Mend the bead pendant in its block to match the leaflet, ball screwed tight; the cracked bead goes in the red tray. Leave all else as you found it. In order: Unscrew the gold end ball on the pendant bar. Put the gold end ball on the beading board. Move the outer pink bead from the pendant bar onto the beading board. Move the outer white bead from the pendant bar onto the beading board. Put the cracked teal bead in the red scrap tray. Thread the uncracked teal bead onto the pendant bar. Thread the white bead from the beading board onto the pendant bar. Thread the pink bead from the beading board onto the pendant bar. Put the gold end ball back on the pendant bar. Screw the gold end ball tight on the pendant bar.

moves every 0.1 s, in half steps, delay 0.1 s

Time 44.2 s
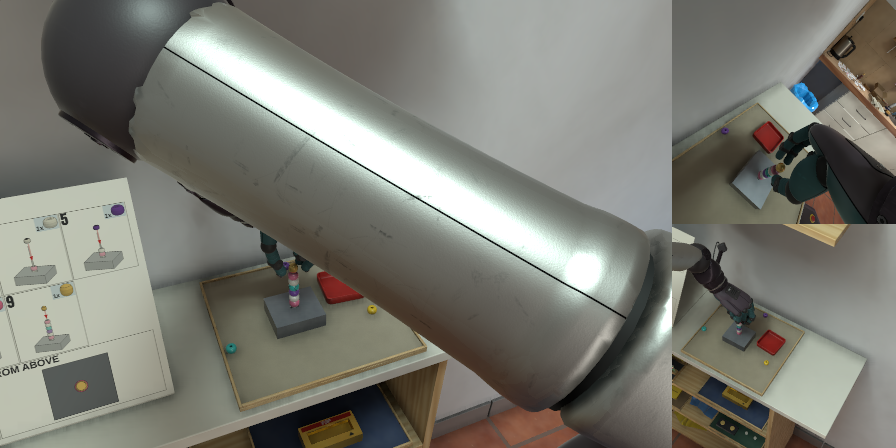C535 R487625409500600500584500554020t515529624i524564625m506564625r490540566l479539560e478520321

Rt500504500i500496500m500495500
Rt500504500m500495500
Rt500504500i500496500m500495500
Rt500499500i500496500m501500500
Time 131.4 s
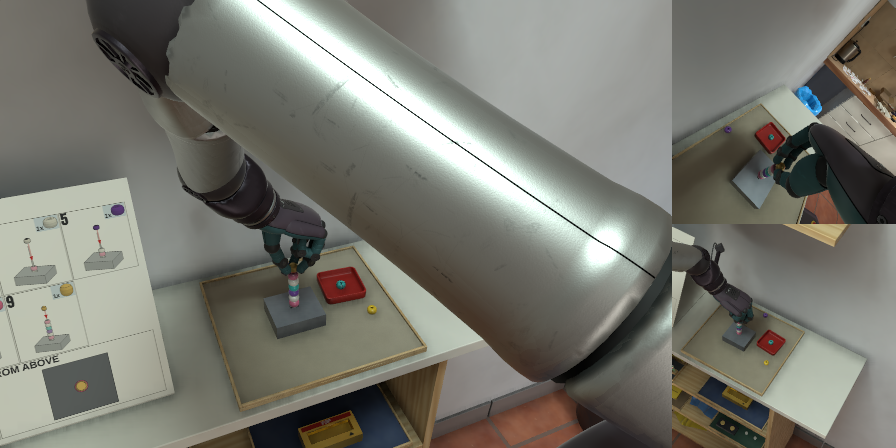C535 R487625409499600501586500551004t515537624i525556625m506557625r490542556l478542551e483514325

R503500501497548499500t500498500i500502500m500502500
Rt500496500i500504500m500504500
R503500501t500494500i500509500m500508500r500499502l500499501
Rt500494500i500509500r501497503l501497503
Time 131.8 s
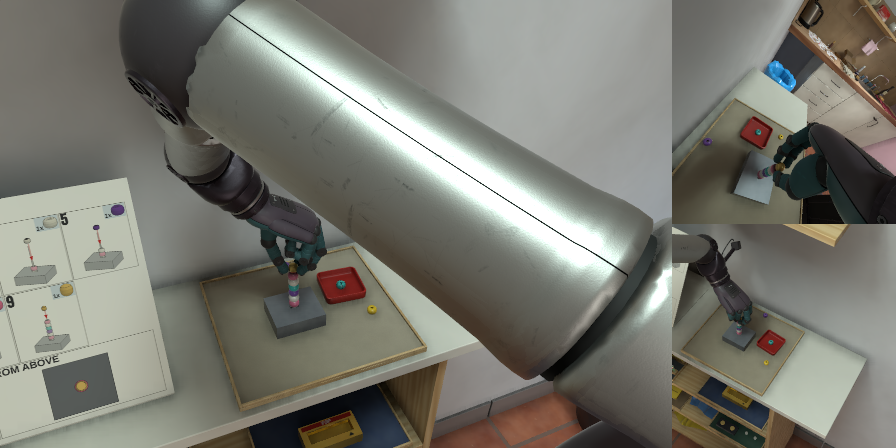C535 R487625409500600500597500524011t515534624i525559625m506560625r490542556l478542551e483520331

Rt500496500i499505500m500503500r500499506l501498505
hold
R502498499502484499500r500500503l500500502
R502498499503454501500r500500502l500500502
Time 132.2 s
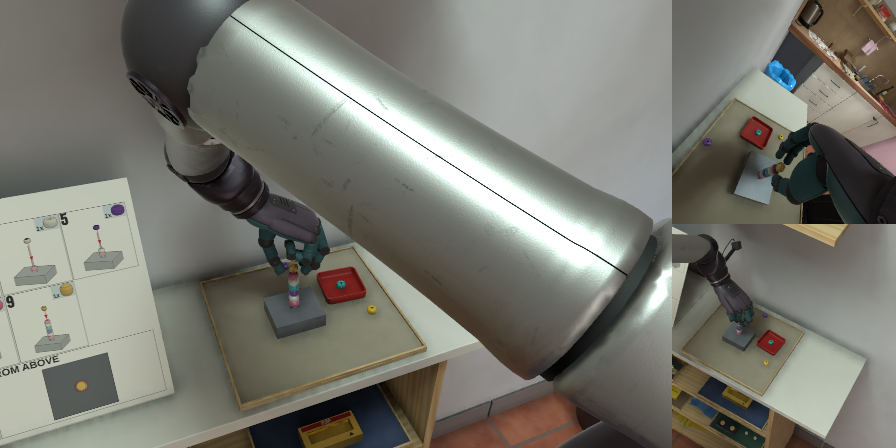C535 R487625409500600500597500525021t515529624i524565625m506565625r490540562l479539556e483521331

R503498496501418502500r500500502
R504498496500392500500r500500502
R503498496500376500500r500500502l500500502
R503498496502368499500r500500502
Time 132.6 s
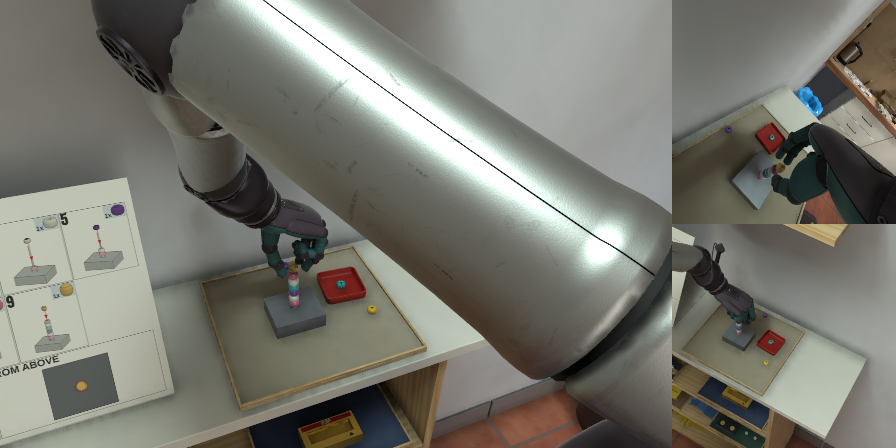C535 R487625409500600500574500567021t515529624i524565625m506565625r490540564l478539557e483514326

R503498496500366500500
R504498496500364500500l501500501
R504498498501366502500e576458563
R506498499501366502500e592468582
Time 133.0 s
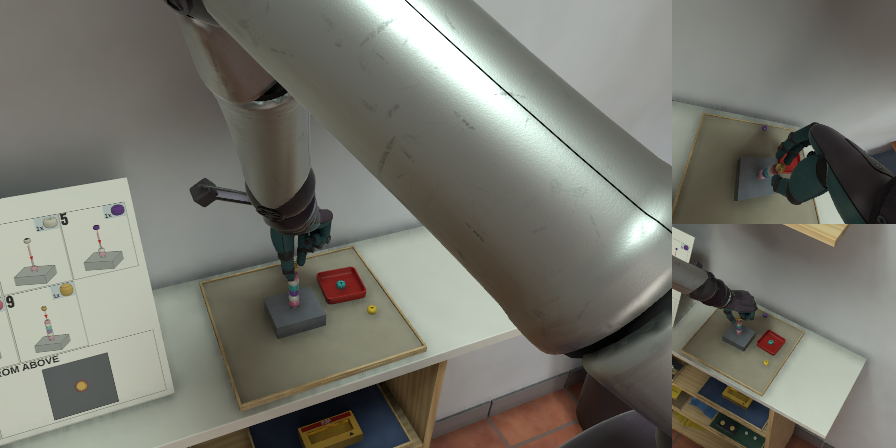C535 R488625409501600500503500600021t515529624i524565625m506565625r490540566l479539559e489504326

R505498497501368502500
R505498497499372503500e596496584
R505498497499372503500
R506498499499370503500
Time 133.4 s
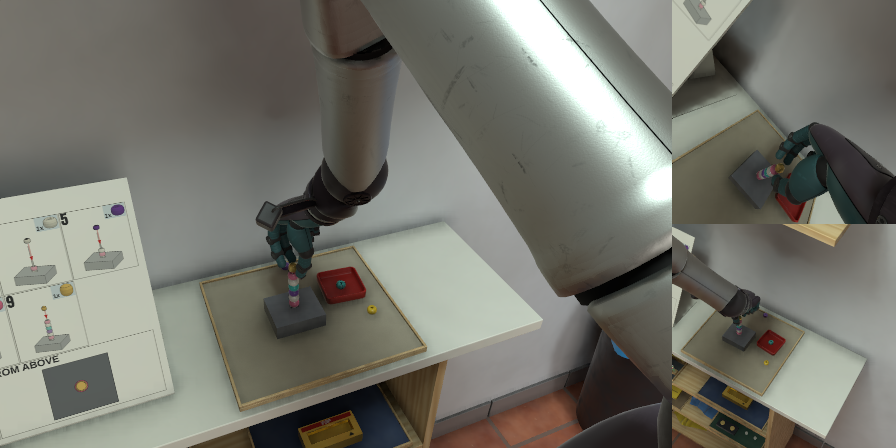C535 R488625409501600501432500573021t515529624i524565625m506565625r490540566l479539559e504500340

R506500499498368501500
R507500501498368501500
R506500499497366499500
R504498500497366499500
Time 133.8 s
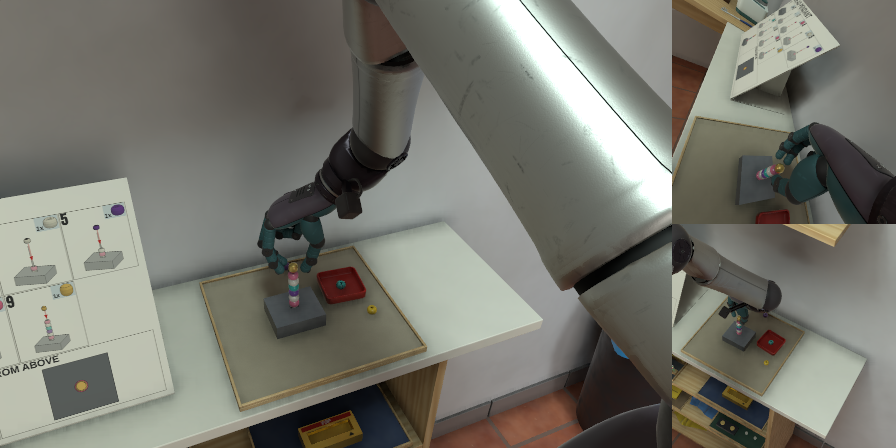C535 R488625409500600501400500503021t515529624i524565625m506565625r490540566l479539559e512507350

R505498502499372498500t500504500i500495500m501495500
R503500501500386500500
R503500501500414500500t500504500i500495500m500495500
R502500499498452501500t500504500i500495500m500495500
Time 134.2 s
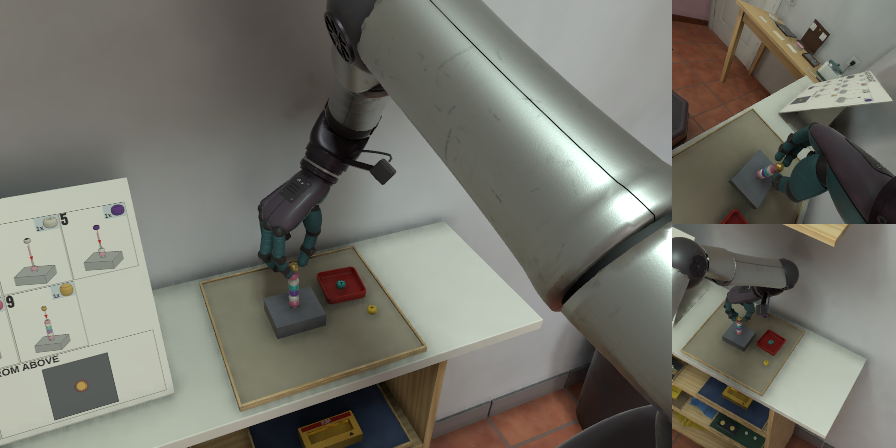C535 R488625409500600501424500435014t515532624i524561625m507560625r490540566l479539559e512521357

Ri500495500m500495500
R502498499500496500500t500504500i500494500m500495500
Rt501500500i500499500m500499500
Rt501504499i499498499m500498499r500500499
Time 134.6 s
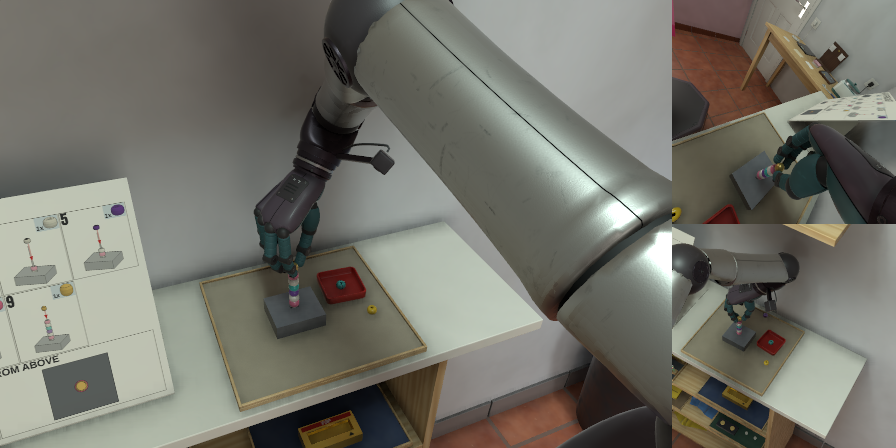C535 R488624409500600500434500425007t515534624i524557626m507557626r490540566l479539559e511526358

R504500500500516500500t501509497i499496498m499496497r500500497l500500498
R504500500500544500500i499495498
R504498500500576500500t500506498i499496498r500500497l501500497
R504498498500602500500r500500497
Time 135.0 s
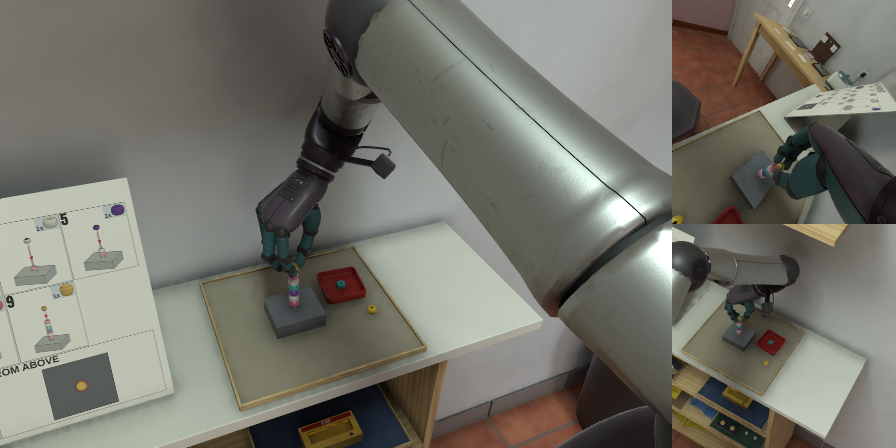C535 R488625409500600500424500435005t515536624i524557626m506556625r490540563l479539558e512524358

R504498498500618500500i499495498l501501498
R504498498500624500500t501507498r500500497l500500498
R504498498500626500500t501508497i499494498l500500498
R504498498500626500500t501509497i498494498m500496498r500501497l500500498
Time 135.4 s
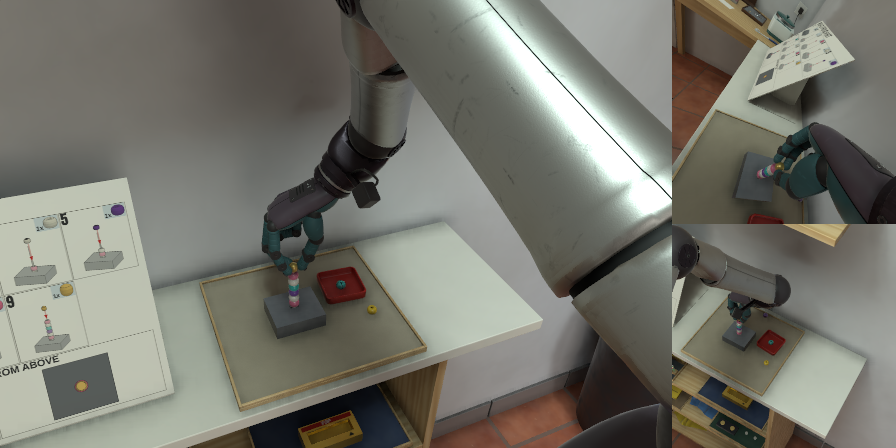C535 R488625409500600500400500499005t515536624i524557625m506556624r490540560l479540555e512512353

R504498498502624499500m500496499l500501498
R504498498502622499500i498494498r500501498l500501498
R504498498502620499500m500497499r500501498l500501498
R503498496500618500500
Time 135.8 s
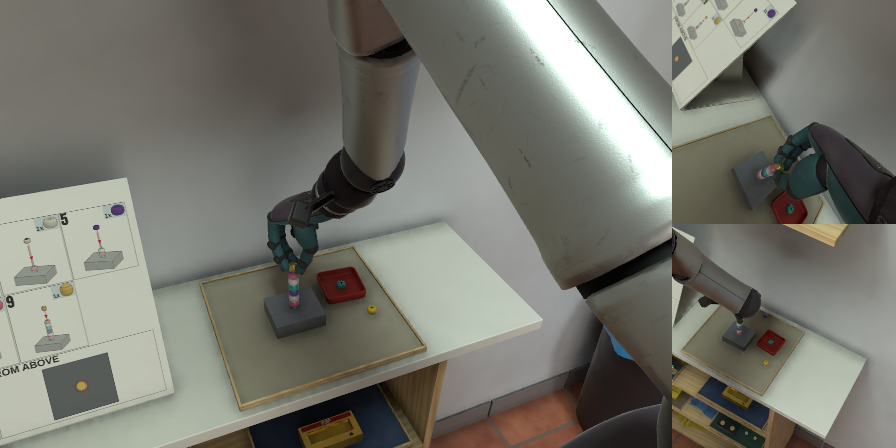C535 R488625409499600500426500568005t515536624i524557625m506555625r490541558l479540552e509501344

R501498497499618498500
R501498497499620498500r499501499l500501499
R501498497501622497500
R501498497502624499500e414548431
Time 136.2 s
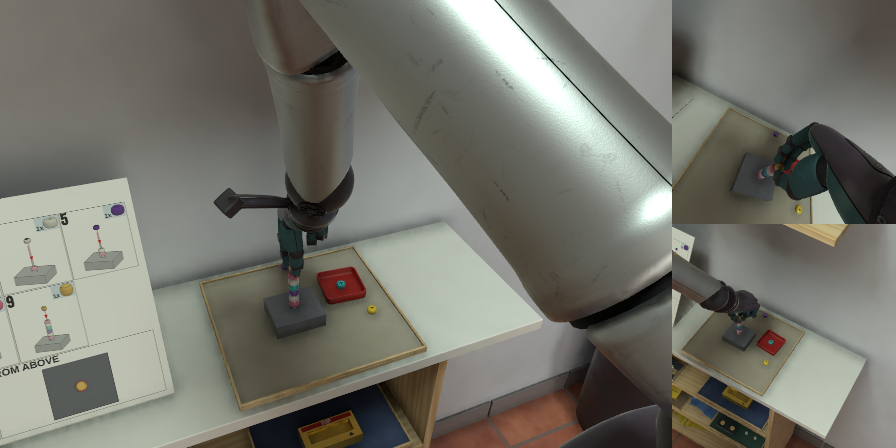C535 R488625409499600499490501599005t515536624i524557625m506555625r490542556l478541551e497500332

R499498498502626499500
R502498499502626499500
R500498500499626498500
R503498501499626498500
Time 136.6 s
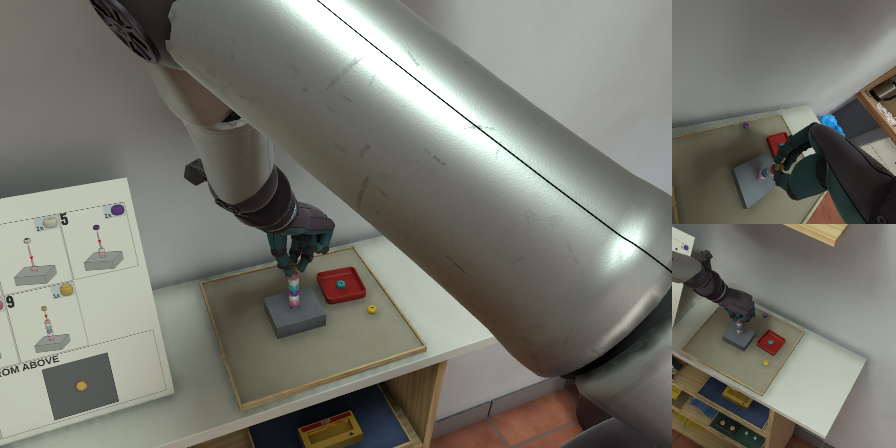C535 R488625408499600500561500579005t514536624i524557625m506555625r490542556l478542551e484509323

R501498502499608498500t501505499i499497499m500499499
R503498501499580498500t501500500i500500501m500499500
R503498501500548500500t500498500i500502500m500502500
Rt500496500i500504500m500504500
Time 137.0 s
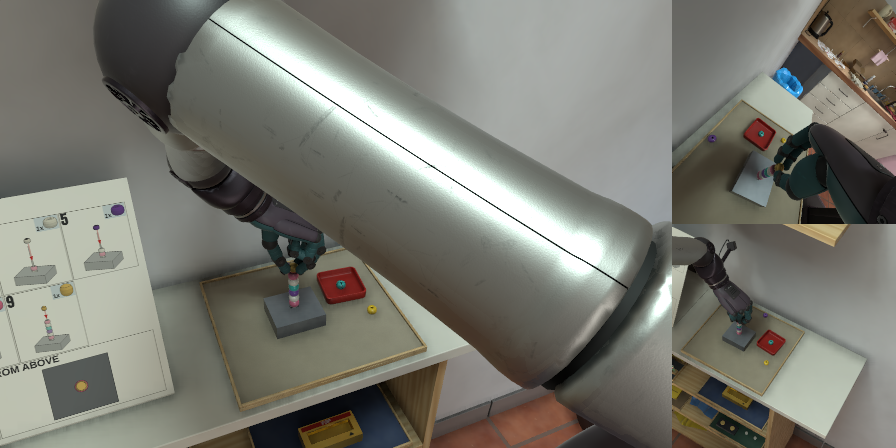C535 R488624408500600501595500530007t514535624i524558626m506556625r490542556l478542551e481520328

R503500501498508501500t500494500i500507499m500509500r500499502l500499501
Rt501494500i500507499m500508500r501497503l501497503
Rt501498500i500504500r500499506l500499504
Rr500499504l501499503
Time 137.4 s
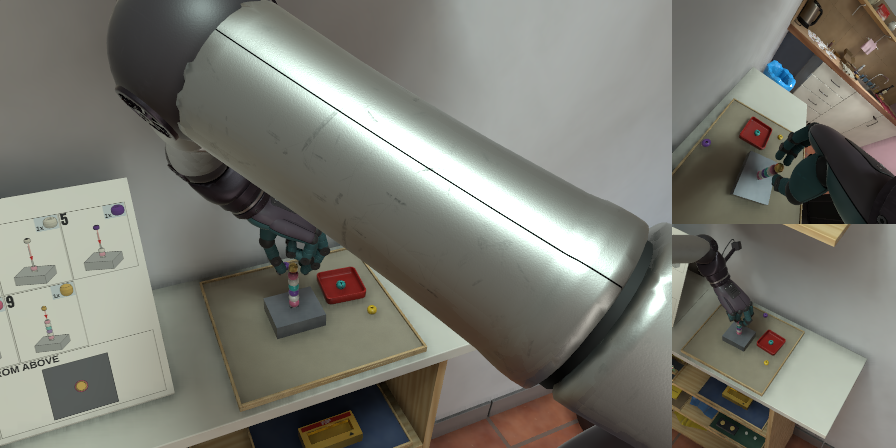C535 R488625409500600500597500524021t514528624i524564625m506564625r490540558l478540553e482522330

R502498499500484500500r500500503l500501504
R504498498500456500500r500500502l501499504e499470480
R503498496500424500500r500500502l501499504
R503498496502398499500r500500502
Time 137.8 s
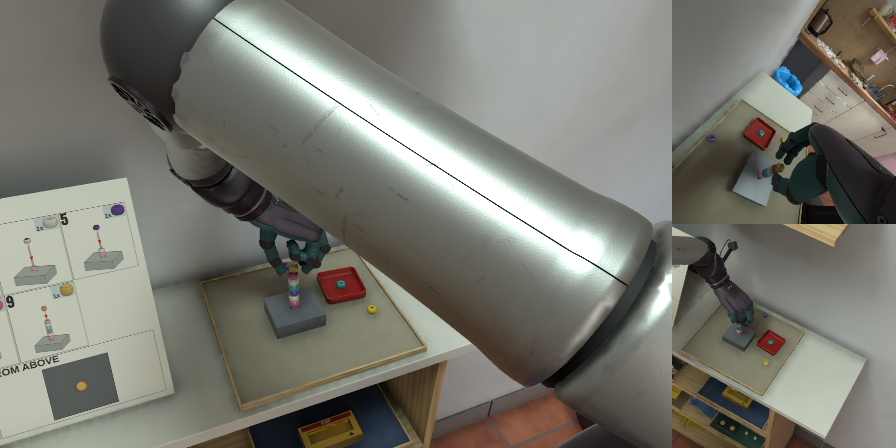C535 R488625409500600500592500538021t515529624i524565625m506565625r490540563l479539558e482520328

R503498496503382501500r500500502
R503498496501376502500r500500502l500500501
R504498498500374500500
R504498498500374500500r500500501
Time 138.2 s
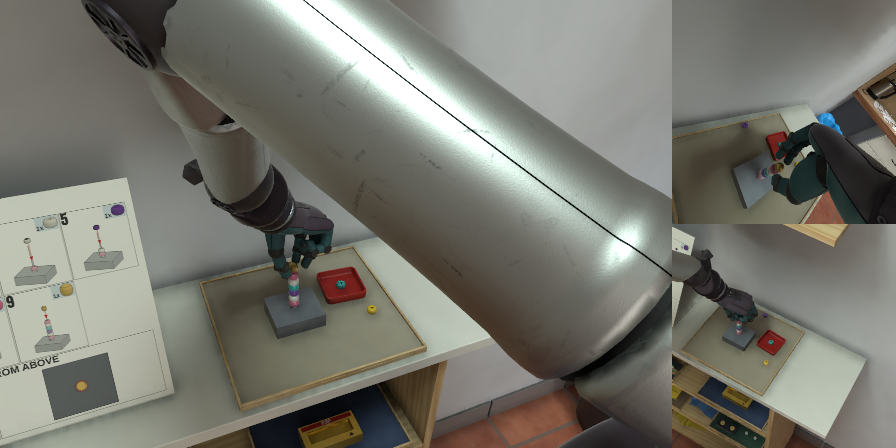C535 R488625408500600500547500588021t515529624i524565625m506565625r490540565l479539560e484509323

R504498498501376502500
R504498498501378502500e589460576
R504498500501386502500
R504498500501394502500e602482583
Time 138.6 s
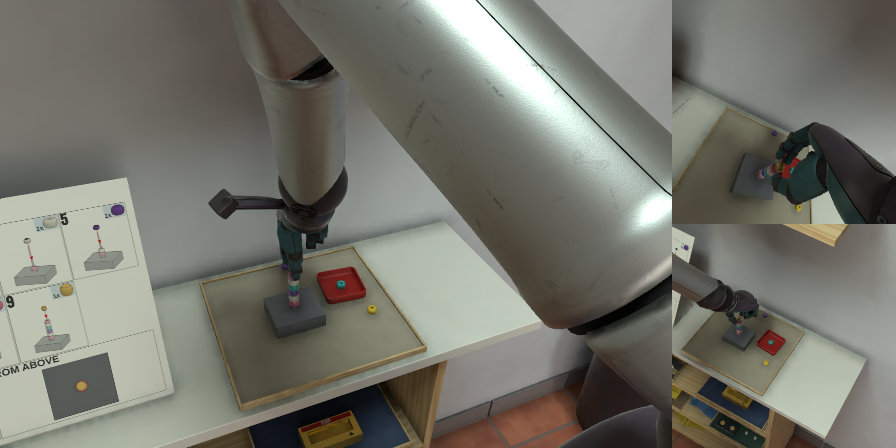C535 R488625408501600500475500597021t515529624i524565625m506565625r490540566l479539560e495501331

R504498500499398503500e594496576
R506498499499398503500
R506500499499394503500
R506500499498386501500
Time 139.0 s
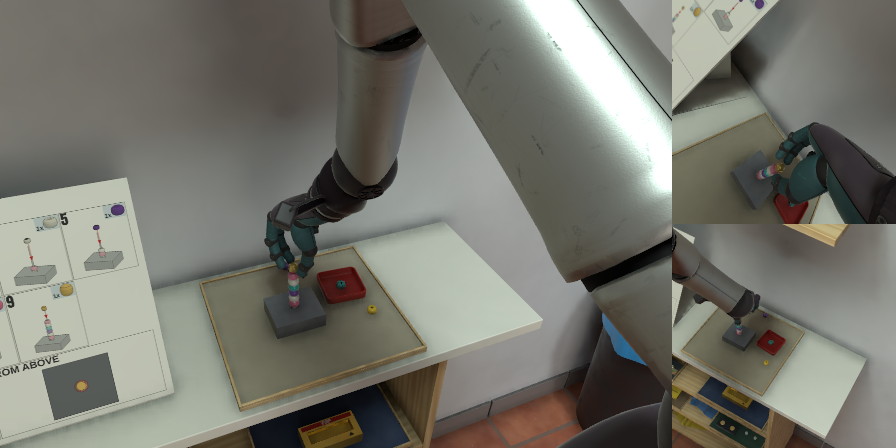C535 R488624409500600501423500564021t515529624i524565625m506565625r490540566l479539560e510499343

R507500501500380500500
R507500501500376500500
R505500502500374500500
R505500502497374499500
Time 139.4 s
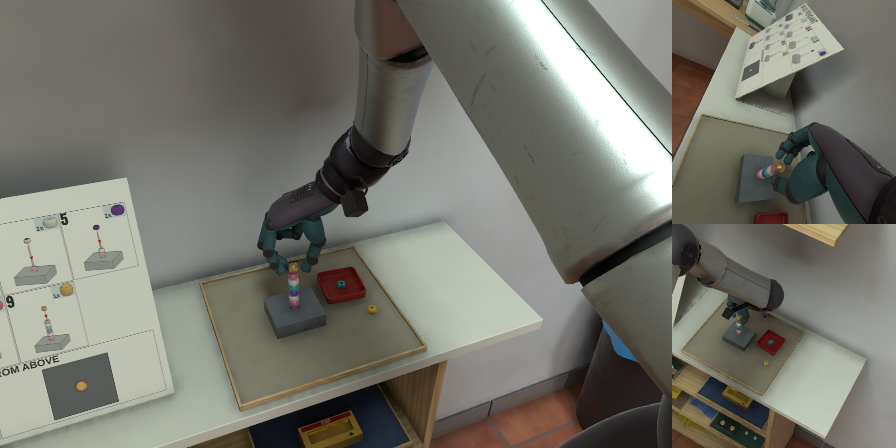C535 R488625409500600501400500498021t515529624i524565625m506565625r490540566l479539560e515507352

R503500501499380498500t500503500i500495500m500496500
R503500501499394498500
R503500501500420500500t500503501i500495500
Rt500503501i500495500m500496501
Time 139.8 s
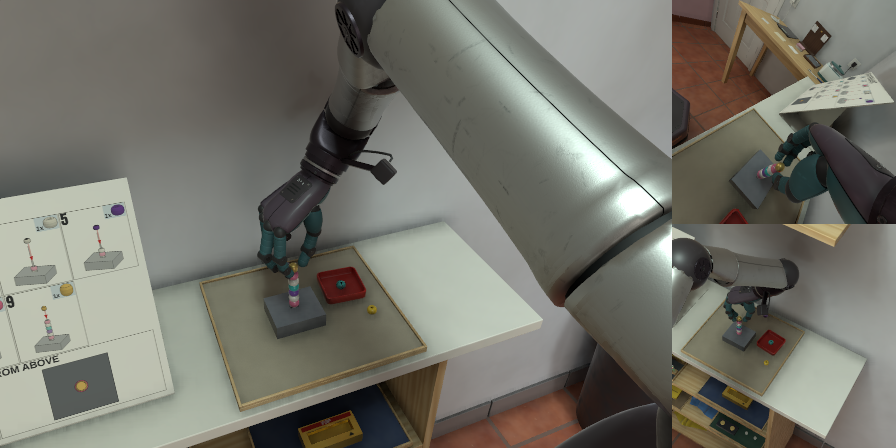C535 R488625409500600501425500434014t515532624i524561625m506562625r490540566l479539560e514521358

R502498499498482501500t500503500i500495500m500496500
Rt500505500i500495500m500496500
Rt500506500i500500499m500495500
Rt500501500i499498500m500499500
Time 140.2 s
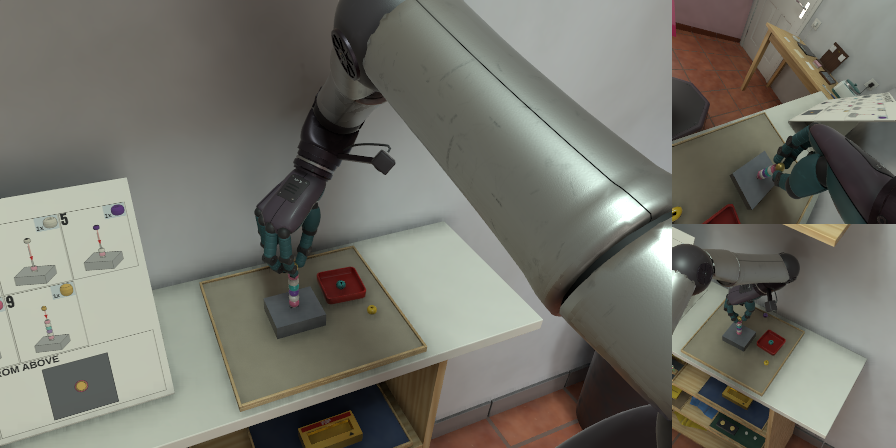C535 R488625409499600500434499424008t515535625i524557626m506558625r490540566l479539560e513525359

R502500499502518499500t500505498i499496499m500498499l500500499
R502500499502546499500t501509496i499493498m500496497r500500497l501500497
R504500498500578500500t501508497m500496498
R503498496500604500500r500500497
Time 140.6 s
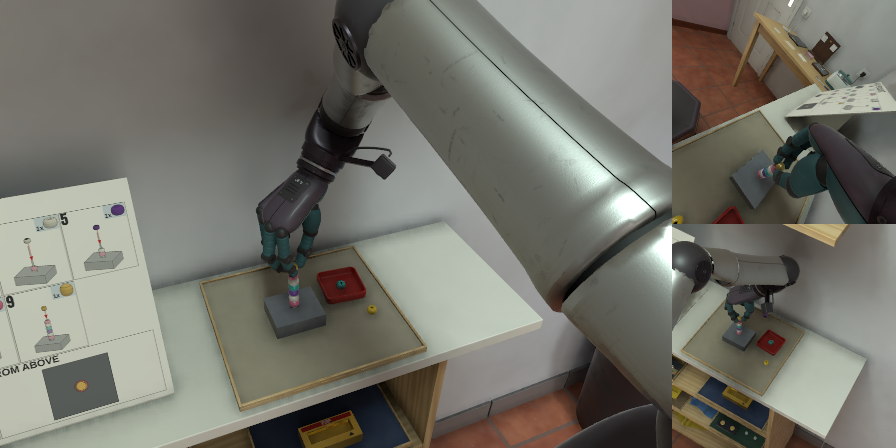C535 R488625409500600500423500436005t515536624i524556626m506557625r490540564l479539558e513523359

R503498496500620500500r500500497l501500497e509418469
R503498496500626500500t501508497m500496498
R503498496500628500500t502509497r500500497
R501498497500628500500t502510497i498494498m500495498r500500497l500500498
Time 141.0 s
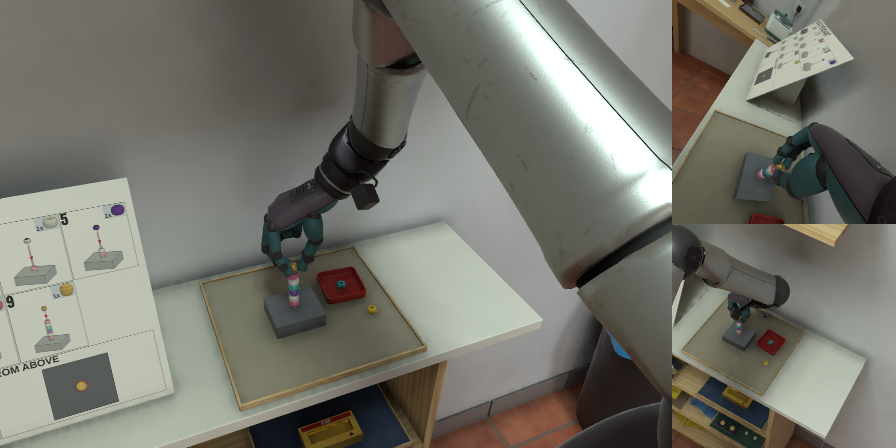C535 R488625409500600500400500501005t515536624i524556625m506557625r490540561l480539555e515510354

R501498497500626500500l500500498
R499498498502620499500r500501498l500501498
R501498497502612499500i499495498m500496498
R499498498501606497500e419494431
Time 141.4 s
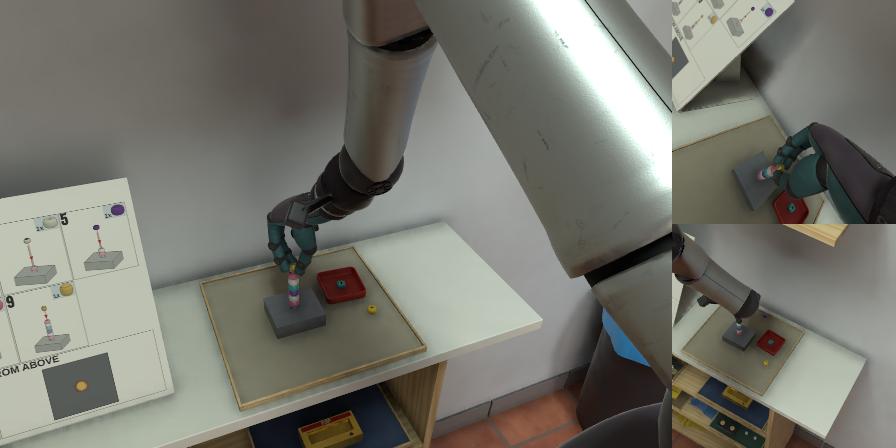C535 R488625409499600500428499569005t515535624i524555625m506556625r491540558l479539553e513500346

R499498498499608498500r499501499l500501499
R497498499500614500500
R497496499502622499500
R498498501502626499500r500501499l500501499e399556418
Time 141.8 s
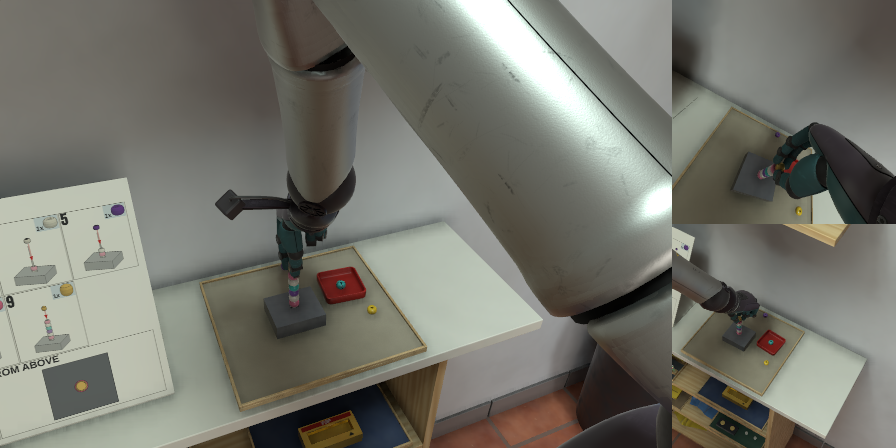C535 R488625408499600499487501599005t515536624i524555625m506557625r490541557l479541552e498500333

R496498502501628497500
R497498504501628497500
R499498503501628497500r500502499e461572502
R499498503502626499500
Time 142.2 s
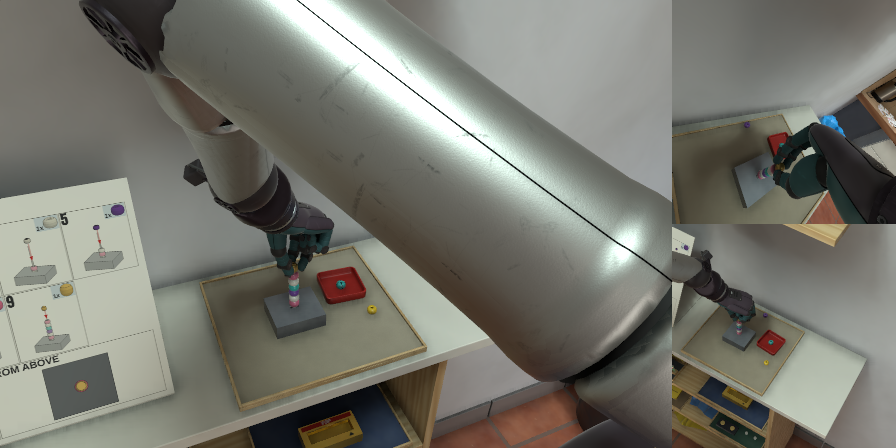C535 R488625409499600499560501580005t515536624i524555625m506557625r490542556l478542551e483509322

R500498504502610499500t501505498i499497499m500498499r500501500
R502498504499582498500t500499500i500499500m500499500r500499500
R502498504499550498500t500498500i500502500m500502500
Rt500496500i500505500m500504500r500499500
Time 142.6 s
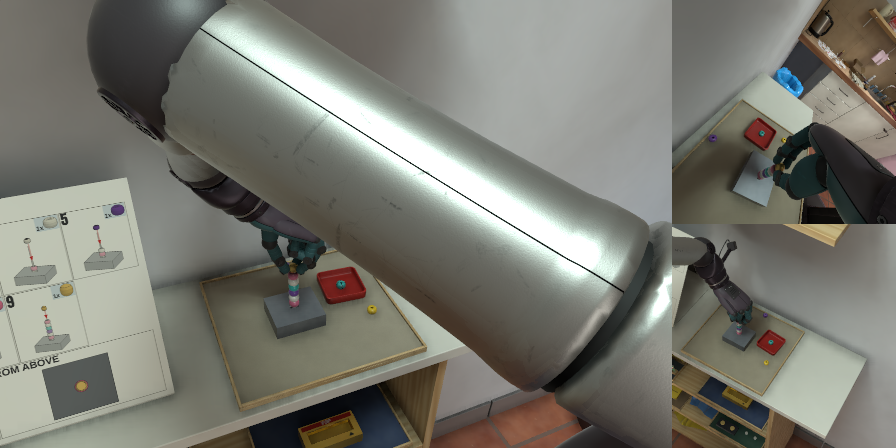C535 R488625409500600500595500530007t515534624i525556625m507557625r490542556l478542551e481520327

Rt500494500i500509500m500507500r500499502l500499501
Ri500509500m500507500r500498506l500498505
Rt500497500i499505500m500504500r500500505l500499504
Ri499501500r500499503l500499503
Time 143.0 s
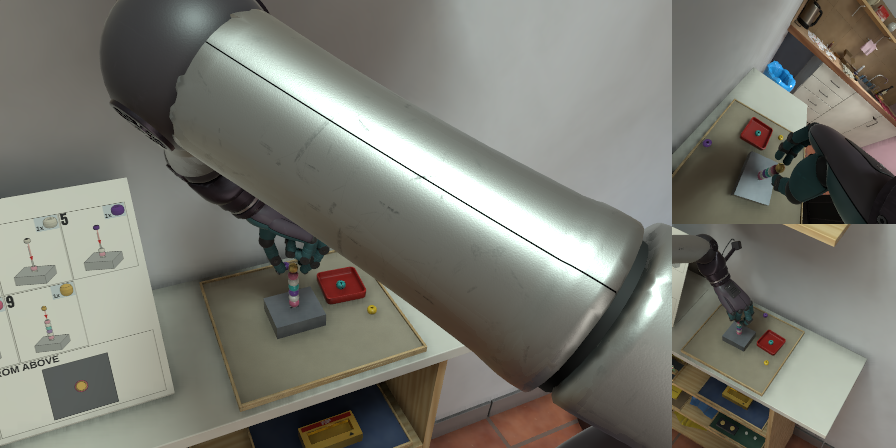C535 R487625409500600500597500524021t514529624i525565625m506565625r490540560l478540554e481523329

R502498499500484500500r500500502l500500502
R502498499501456502500r500500502
R501498497501422502500r500500502l501500502
R503498496500394500500r500500502
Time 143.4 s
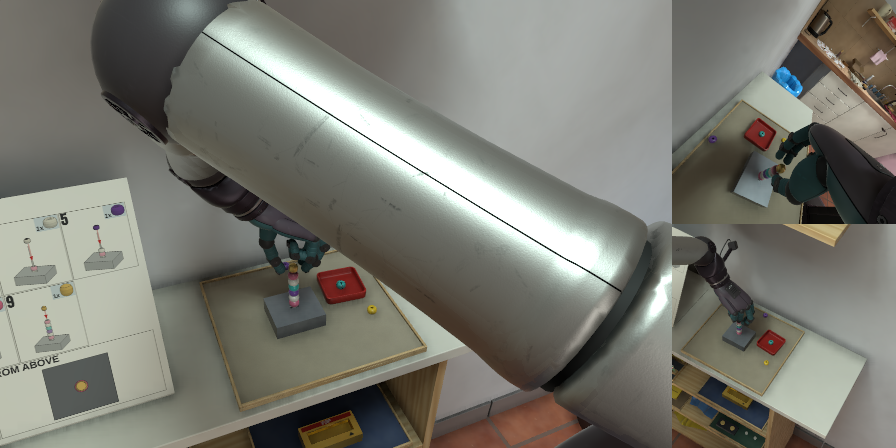C535 R487625409500600500592500538021t515528624i524565625m507565625r490541563l478540556e481521328

R503498496500380500500r500500502l500500502
R503498496500372500500r500500502l500500502
R503498496500370500500r500500502
R504498498503370501500
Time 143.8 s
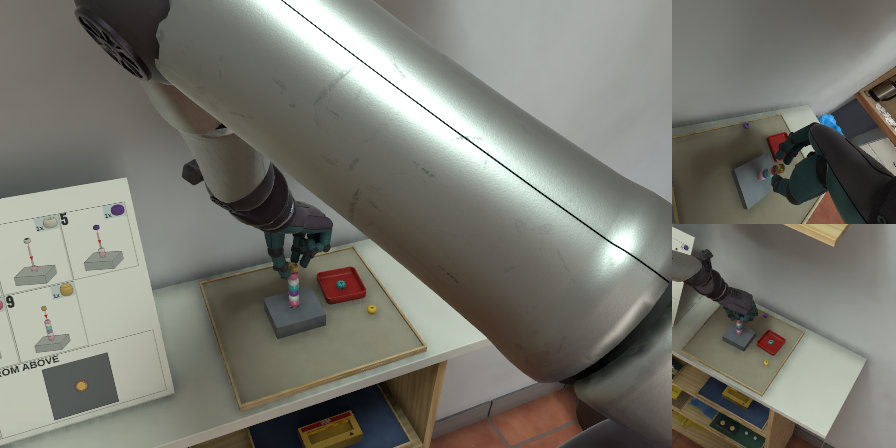C535 R487625409500600499545501589021t515528624i524565625m507565625r490540565l478540559e483510322

R504496498501374502500
R504496498501382502500e608454587
R504496500501390502500
R504498498501398502500e622478589
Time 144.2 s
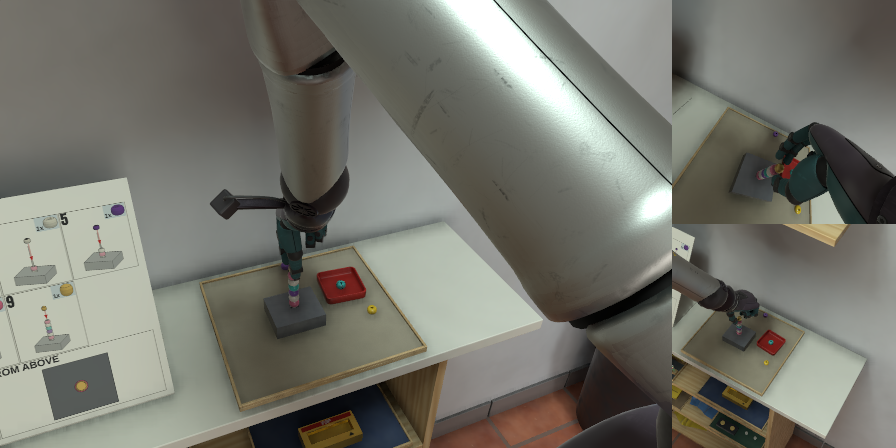C535 R488625409501600500473500596021t515528624i524565625m507565625r490540566l478540559e496500332

R504498500499404503500e616492581
R504498500499408503500
R506500499499402503500
R506500499499390503500
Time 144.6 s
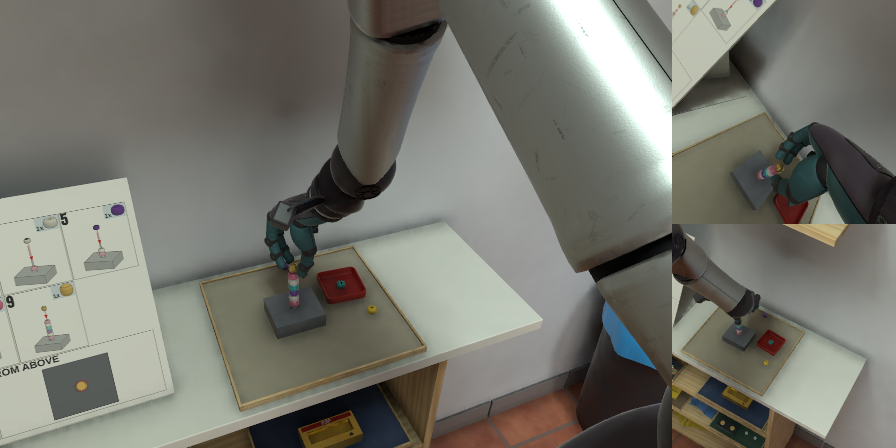C535 R488625409501600501424500566021t515528624i524565625m507565625r490540566l478540559e515498346

R506500499498380501500
R506500499499374498500
R506500499499372498500
R505500502500370500500
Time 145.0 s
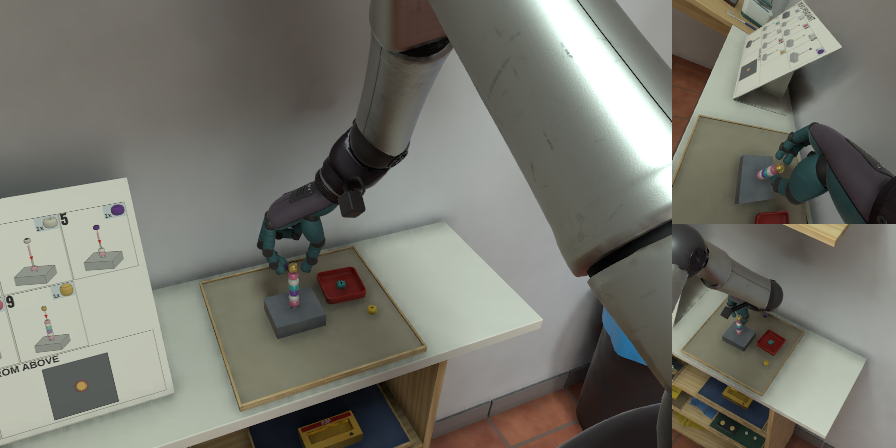C535 R488625409500600501400500500021t515528624i524565625m507565625r490540566l478540559e519505353

R505500502497378499500t500504500i500495500m500496500
R503500501499390498500
R502500499499418498500t500504500i500495500m500495500
R502498499500454500500t500504500i500495500m500495500
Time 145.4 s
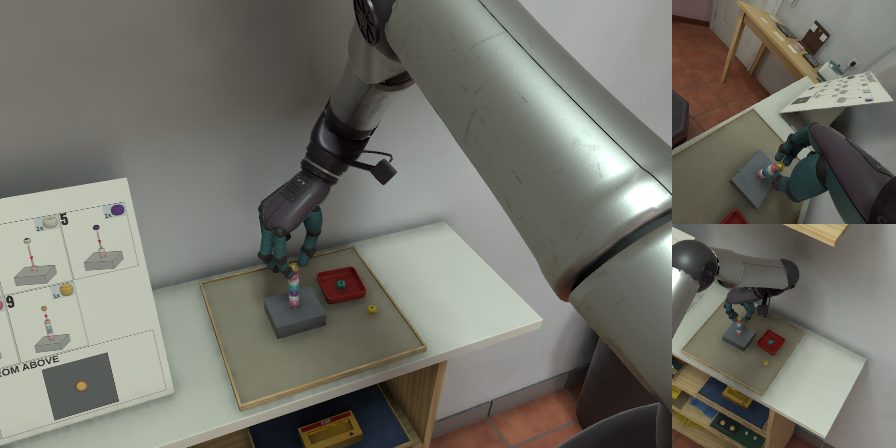C535 R488625409500600501425500434014t515532624i524560625m507562625r490540566l478540559e517520359

Ri500495500m500495500
R503498501500496500500t500504500i500495500m500495500
Rt500504500i500500499m499500500
Rt501503499i499497499m500498499
